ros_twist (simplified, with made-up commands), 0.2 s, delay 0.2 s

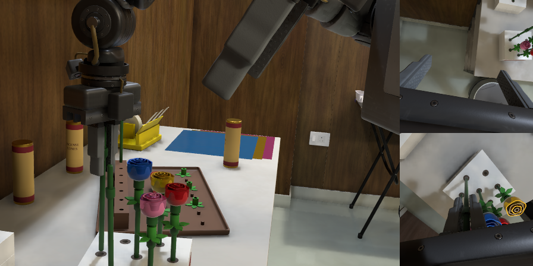R 605 -54 215, 0 0 -100, -73 -69 0, 12. L 509 312 409, 45 -22 -87, -45 -89 0, 110. Base. Camera 617 683 451, -20 -95 -24, -98 19 6

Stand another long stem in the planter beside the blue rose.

right_twist: {linear: {x: -0.004, y: -0.002, z: -0.025}, angular: {x: 0.00, y: 0.00, z: 0.00}}
right_gripper: {position: 0.000}
left_twist: {linear: {x: 0.000, y: 0.000, z: 0.000}, angular: {x: 0.00, y: 0.00, z: 0.00}}
left_gripper: {position: 0.110}
cmd_vel: {linear: {x: 0.000, y: 0.000}, angular: {z: 0.00}}
